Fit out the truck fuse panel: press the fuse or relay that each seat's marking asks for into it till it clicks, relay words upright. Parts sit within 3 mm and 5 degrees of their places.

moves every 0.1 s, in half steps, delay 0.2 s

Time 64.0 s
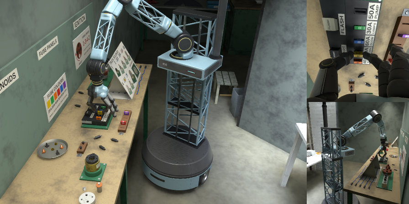C531 R426733609500600500599500488022t500477675i530594677m500523678r470595676e455587690

R500512500
R500512500
R500512500
R500510500
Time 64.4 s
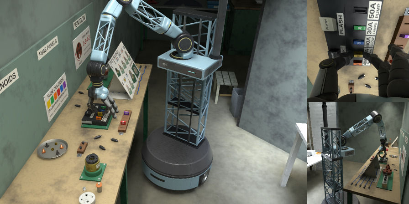C531 R426736609500600500599500488022t500477675i530594677m500523678r470595676e455588689

hold
hold
R501506501t500511496m500482493
Rt500499500m500499500
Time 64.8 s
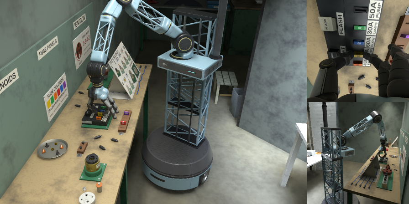C531 R426736609500600500599500488022t500477675i530594677m500523678r470595676e455589688

R500504500m500501500
R500502500
Rt500500499
R500496500t500499500m500500499
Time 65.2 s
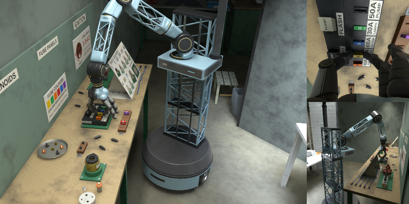C531 R426736609500600500599500488026t500475675i530594677m500525678r470595676e455589688

R500484500t500495500i500502499m500504500r500502499
R503472500t500491500i500516492m500508500r500515492
R510466499i500520489r500522487
R519468496t500495500i500518489m500503500r500522486
R531480496i500512491
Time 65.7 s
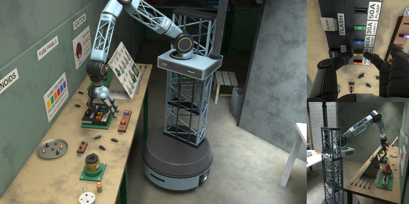C531 R426733609500600500599500488034t500471675i530599675m500529678r470599674e456587689

R541494497i500510492r500508493
R534510498i500508493r500505495
R517520498i500506495
R504526499
